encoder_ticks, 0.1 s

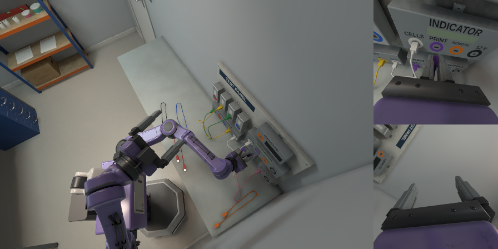R joints 157 1 104 31 89 82 -148, 406 62 784, 71 69 -16, -43 60 68, 94. L joints 106 14 86 70 16 98 50, 727 96 260, 81 32 -50, 37 -93 0, 15. Torso joints 689. Base. Camera 482 -165 1235, -5 46 -89, 99 -12 -12
3838,2056,3234,2402,3065,2980,365,94,3249,2211,3024,2846,2227,3160,2614,15,689,0,0,2048

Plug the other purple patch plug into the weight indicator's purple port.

3837,2056,3234,2402,3065,2980,365,94,3248,2212,3023,2844,2226,3159,2614,0,689,0,0,2048
